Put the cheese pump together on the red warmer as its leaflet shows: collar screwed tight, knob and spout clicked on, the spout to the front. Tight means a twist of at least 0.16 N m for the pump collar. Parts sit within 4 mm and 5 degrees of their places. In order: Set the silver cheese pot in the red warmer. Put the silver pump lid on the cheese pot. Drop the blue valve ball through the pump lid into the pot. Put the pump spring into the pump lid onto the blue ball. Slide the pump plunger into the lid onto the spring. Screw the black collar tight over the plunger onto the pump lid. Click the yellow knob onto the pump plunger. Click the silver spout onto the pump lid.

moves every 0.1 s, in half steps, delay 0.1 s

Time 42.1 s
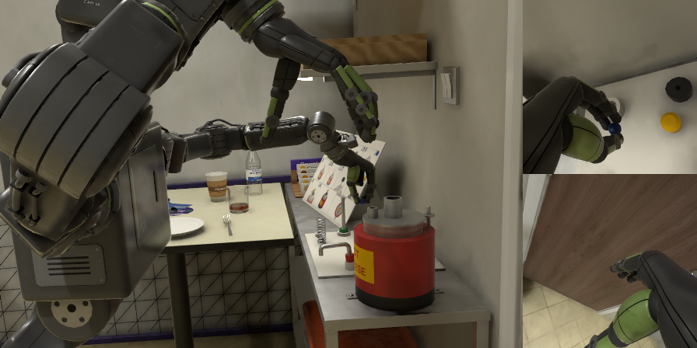C511 R515519408499600500600501494096t515488623i521606624m504606625r487607622l472604602e465506346 L561582577500600500410500456010t515465624i524440625m506441625r490459557l478459552e467542594

L511450399r500498499
L510458397500498500500
L508462393e567492459
L507468391e568488454
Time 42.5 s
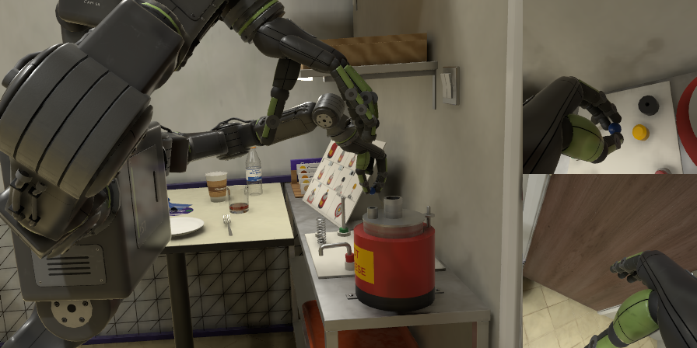C511 R516519408499600500600501494096t515488623i521606624m504606625r487607622l472604602e465506346 L564571553500600500411500455010t515465624i524440625m506441625r490457556l478458551e483542585

L508472393e566486450
L507478396
L507478400500498500500
L505490425
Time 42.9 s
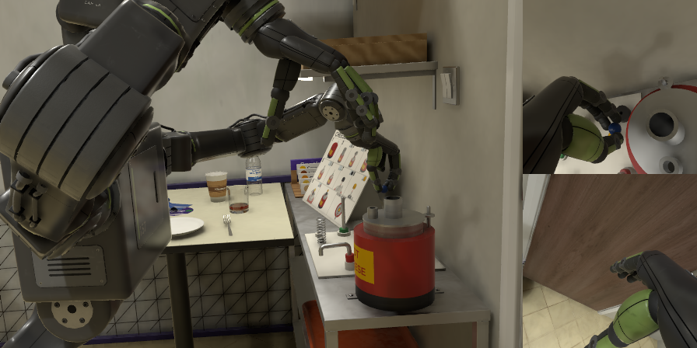C511 R516519408499600500600501493096t515488623i521606624m504606625r487607622l472604602e465506346 L565565532500600500411500455010t515465624i524440625m506441625r490457556l478458551e494540577

L503500451
L499502478
hold
hold
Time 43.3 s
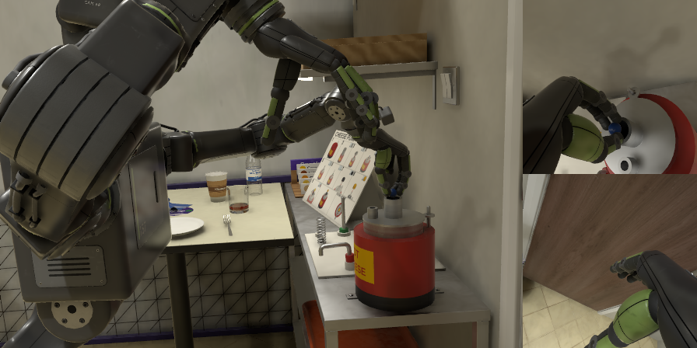C511 R516519407499600500600501494096t515488623i521606624m504606625r487607622l472604602e465506346 L566565520500600500411500454010t515465624i524440625m506441625r490457556l478458551e501540569

hold
hold
L500500500
hold
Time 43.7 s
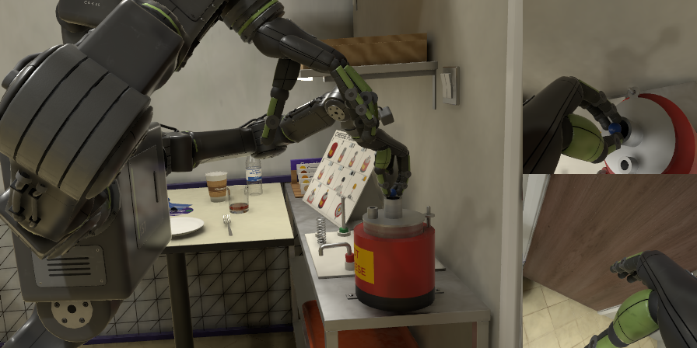C511 R515519408499600500600501494096t515488623i521606624m504606625r487607622l472604602e465506346 L566565520500600500411500455010t515465624i524440625m506441625r490457556l478458551e501540569

L498500501
Lt500487496i499508497
hold
Lt500490497i499506498m500505498
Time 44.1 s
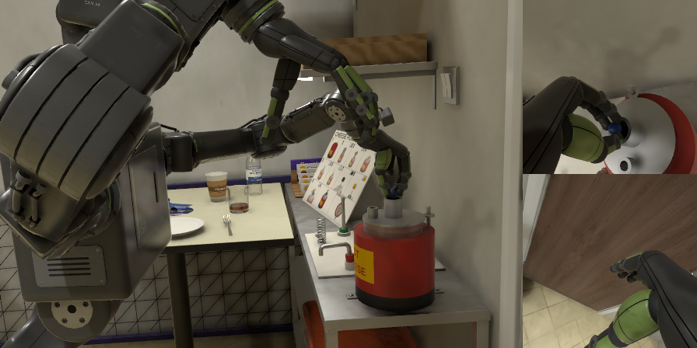C511 R515519408499600500600501494096t515488623i521606624m504606625r487607622l472604602e465506346 L566565520500600500411500455009t515466624i524441625m506441625r490457556l478458551e501540569

Lt501496499i499501500m500502499
Lt501501500i500498500m500499500
Lt501503500i500496500m500497500
Lt500505500i500495500m500495500
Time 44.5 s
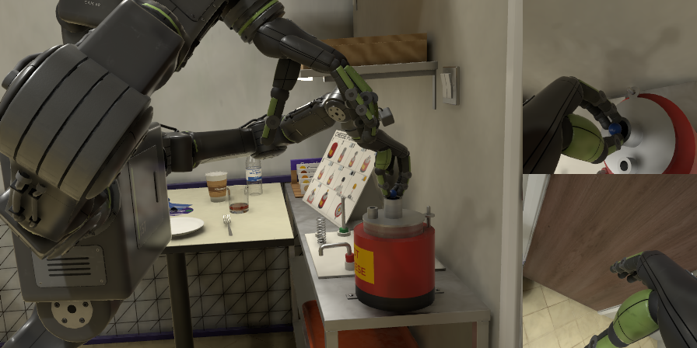C511 R515519407499600500600501494096t515488623i521606624m504606625r487607622l472604602e465506346 L566565520500600500411500455014t515468624i524439625m506439625r490457556l478458551e501540569

Lt500508500i500492500m500492500r500502504l501502502
Lt500506500i500495500l500501503
Lt500503500r500502507l500502506
Lr500500504l500501503
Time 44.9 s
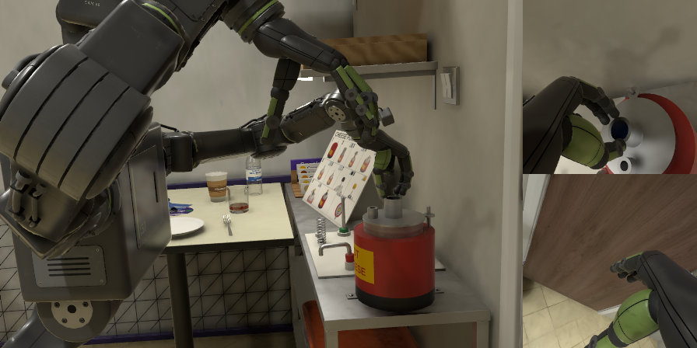C511 R515519408499600500600501494096t515488623i521606624m504606625r487607622l472604602e465506346 L566565520500600500411500455027t515474624i524432625m506432625r490459559l478459553e501540569

Lr500500502
L496496502t500506500i500494500m500495500r500500502l501500502
L495492507t500507500i500493500m500493500
L490490519r500500502
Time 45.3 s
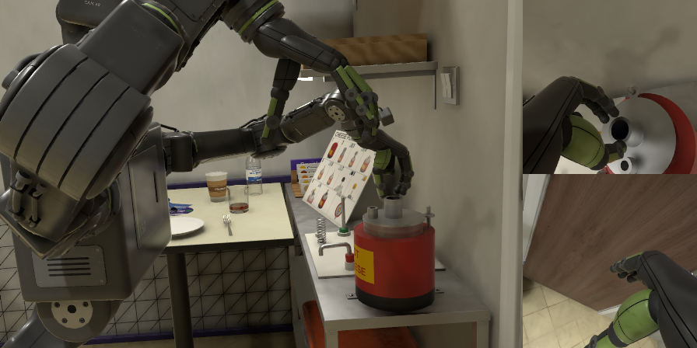C511 R515519407499600500600501494096t515488623i521606624m504606625r487607622l472604602e465506346 L566565521500600500411500455037t515479624i524427625m506427625r490459564l479461558e501540569

L481500545r500500502l500500502
L472512570
L466522584
L464528593498502501500
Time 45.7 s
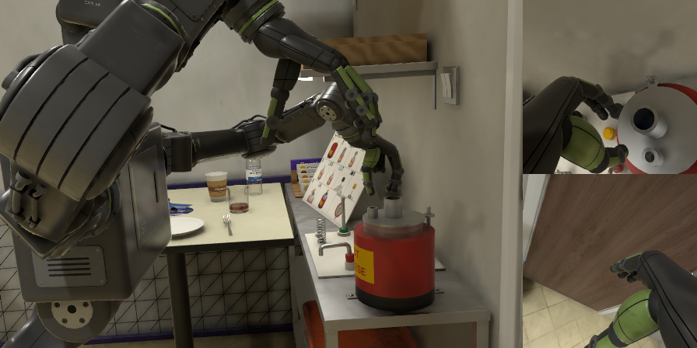C511 R515519408499600500600501494096t515488623i521606624m504606625r487607622l472604602e465506346 L561567534500600500411500455042t515481624i524425625m506424625r490459566l479461559e491541579

L462530593e415500562
L462530593
L462530593
L464532593500502500500
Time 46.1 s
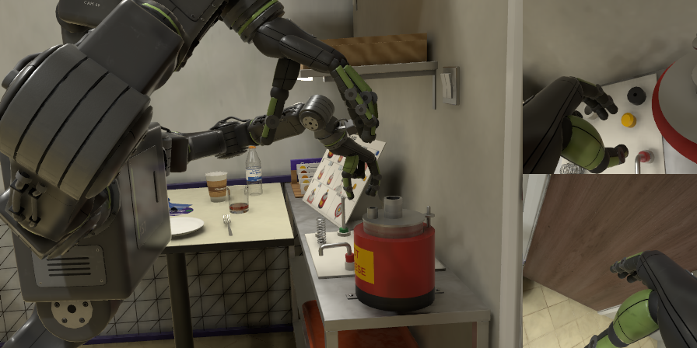C511 R515519408499600500600501494096t515488623i521606624m504606625r487607622l472604602e465506346 L554574553500600499411499455042t515481624i524425625m506424625r490459566l479461560e477542589

L464532593
L464532593
L464532593502500499500
L464532593
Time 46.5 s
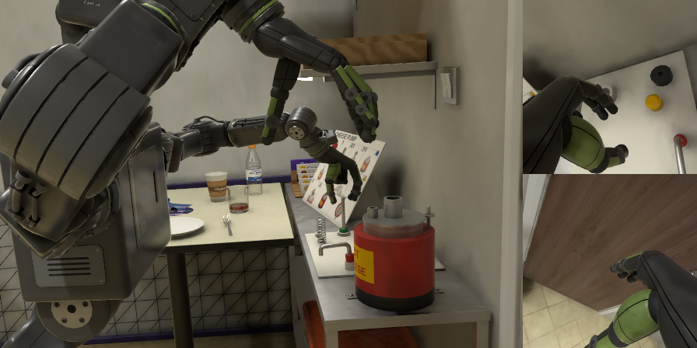C511 R515519408499600500600501494096t515488623i521606624m504606625r487607622l472604602e465506346 L547581573500600499410499456042t515481624i524425625m506424625r490459566l479461560e458540597

L464530593500502500500
L466532592
L467536586
L470536578
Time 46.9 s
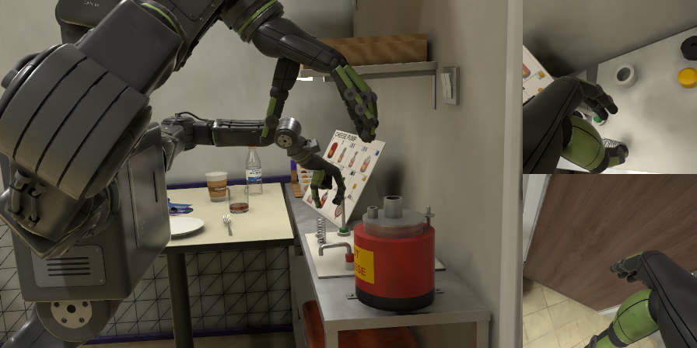C511 R515519408499600500600501494096t515488623i521606624m504606625r487607622l472604602e465506346 L540589594500600499410499457042t515481624i524425625m506424625r490459566l479461560e444536599

L477532558
L484526534502502499500
L493514513
hold
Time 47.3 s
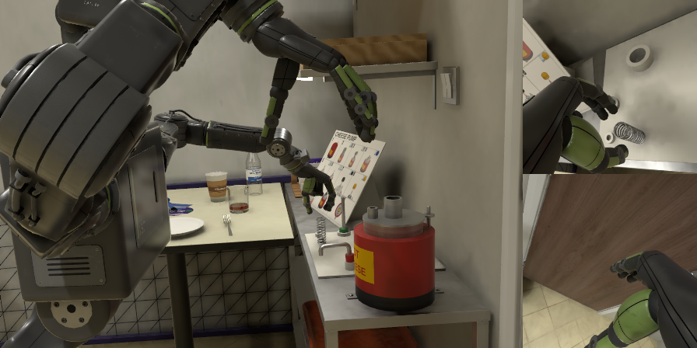C511 R515519408499600500600501494096t515488623i521606624m504606625r487607622l472604602e465506346 L536596605500600500409500458042t515481624i524425625m506424625r490459566l479461560e438534599

hold
hold
L499498498
L500500500
L501512502
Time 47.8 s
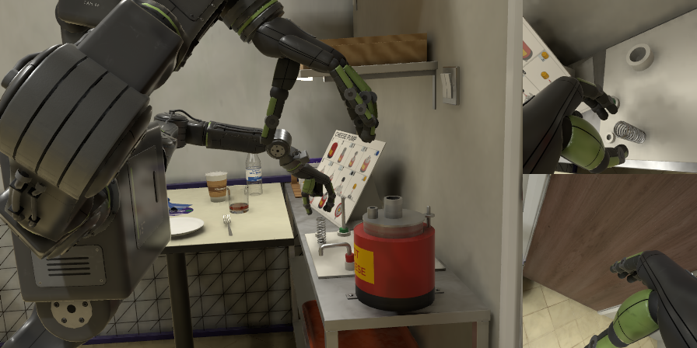C511 R515519408499600500600501494096t515488623i521606624m504606625r487607622l472604602e465506346 L536596605500600500409500458042t515481624i524425625m506424625r490459566l479461560e438534599

L504524503501498502500
L504530503
L502528499
L499516498
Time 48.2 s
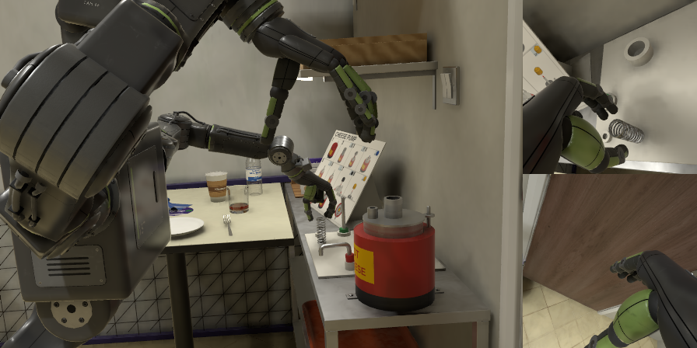C511 R515519408499600500600501494096t515488623i521606624m504606625r487607622l472604602e465506346 L536602606499600500410499457042t515481624i524425625m506424625r490459566l479461560e440535599

hold
L499498498
Lt500494500i500505500m500505500
hold
Lt500495500i500505500m500505500
